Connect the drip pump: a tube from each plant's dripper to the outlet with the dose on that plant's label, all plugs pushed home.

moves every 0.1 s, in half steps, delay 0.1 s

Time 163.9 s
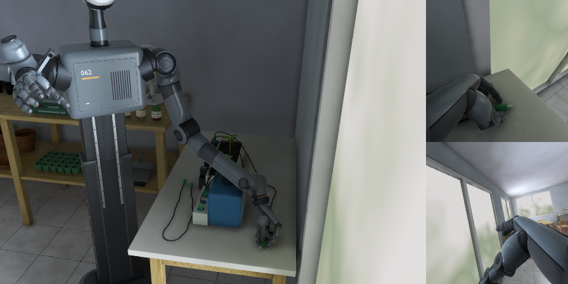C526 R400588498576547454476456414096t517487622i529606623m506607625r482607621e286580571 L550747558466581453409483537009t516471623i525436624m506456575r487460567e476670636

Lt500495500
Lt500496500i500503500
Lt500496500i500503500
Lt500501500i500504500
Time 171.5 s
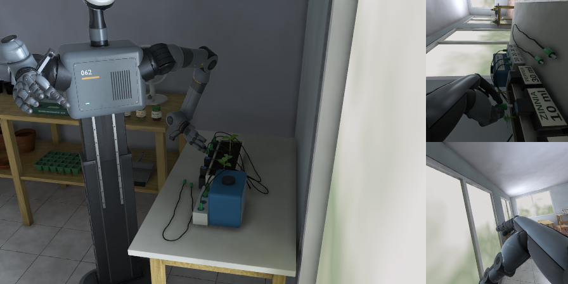C526 R400588498576547454476456414096t517487622i529606623m506607625r482607621e286580571 L495714684582557489497523597000t518464623i525441624m506455564r486457556e493613702

hold
hold
Lt504483494
hold
hold
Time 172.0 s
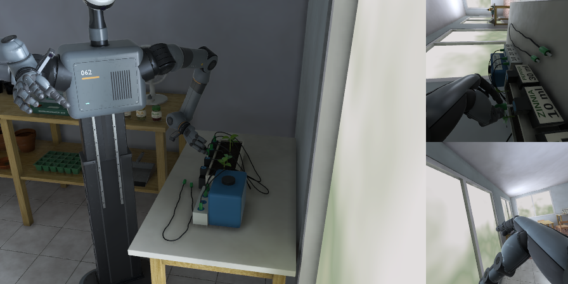C526 R400588498576547454476456414096t517487622i529606623m506607625r482607621e286580571 L495715684582557491497521598000t517464623i525441624m506455564r486457556e493613702

L500500502
L502502502
hold
L500502500
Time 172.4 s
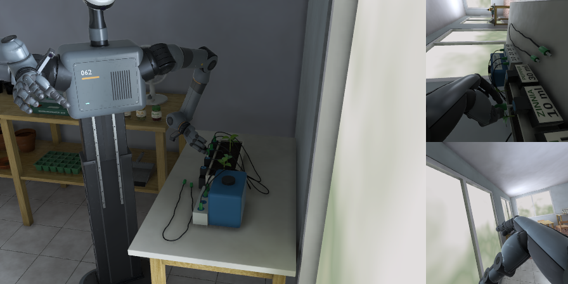C526 R400588498576547454476456414096t517487622i529606623m506607625r482607621e286580571 L495715685582557490497521598000t517464623i525441624m506455564r486457556e493613702

L500504500
L500506500
L500508500
L500508500
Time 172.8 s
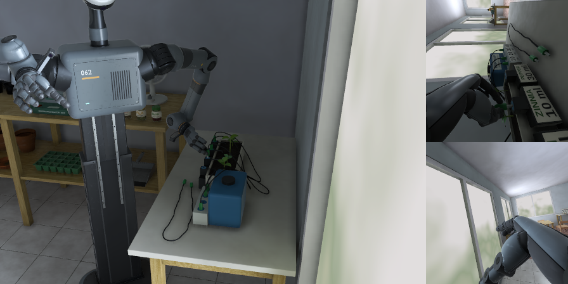C526 R400588498576547454476456414096t517487622i529606623m506607625r482607621e286580571 L495716685582557490497521598000t517464623i525441624m506455564r486457556e492614702

hold
hold
hold
L500506502
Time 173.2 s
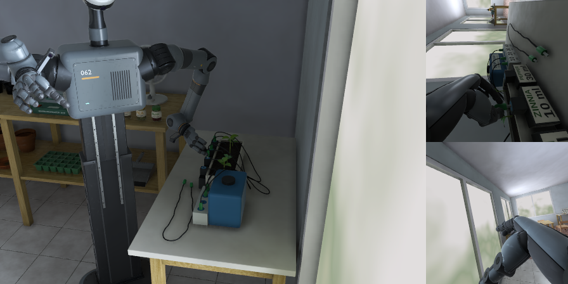C526 R400588498576547454476456414096t517487622i529606623m506607625r482607621e286580571 L495716685582557490497521598000t517464623i525441624m506455564r486457556e492615702

L500510502
L500512502
L502512502
hold
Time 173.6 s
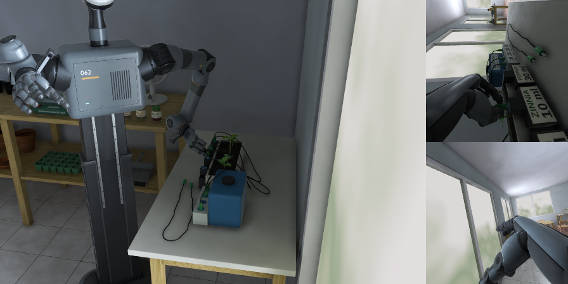C526 R400588498576547454476456414096t517487622i529606623m506607625r482607621e286580571 L494718685582556490497521598000t517464623i525441624m506455564r486457556e491616703

hold
hold
L500504502t502491497i499509497
L500502500t501500500i500501500
L500502500500500500500t500501500i500499500
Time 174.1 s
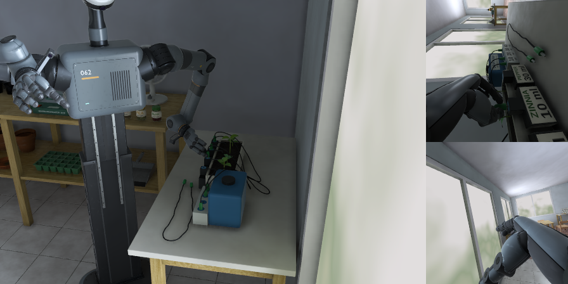C526 R400588498576547454476456414096t517487622i529606623m506607625r482607621e286580571 L495718685582556490497521598000t516464623i525441624m506455564r486457556e491616703

Lt500502500i500499500
Lt500502500i500498500
L500500500t501502500
L500498500
